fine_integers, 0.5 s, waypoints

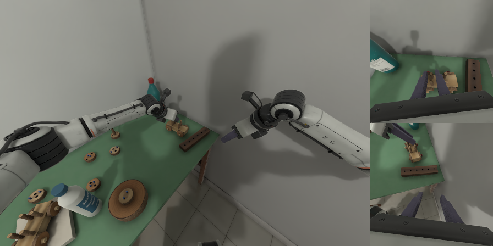R 479 -237 855, 40 17 -90, 38 -93 0, 59. L 689 -1 799, 55 -33 -77, -51 -86 0, 25. Base. Head -6 43. Camera 153 -8 1262, 73 -7 -68, -10 -100 0
47898,-23699,85547,-29250,-5706,-6682,5874,68945,-112,79939,26907,-7446,9791,2476,0,0,0,-985,7512

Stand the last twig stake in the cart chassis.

47893,-23698,85524,-29249,-5708,-6686,5874,68875,-53,82868,26909,-7454,9780,2476,0,12,3,-990,7511
